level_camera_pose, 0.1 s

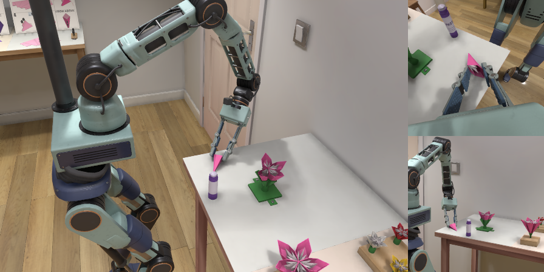R 65 699 906, -37 69 -62, -90 -9 43, 35. Base. Camera 725, 1 57 82, 100 -1 0
R516675477463569438410491543035 B500500500

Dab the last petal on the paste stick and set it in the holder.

R516674477463569438410491543035
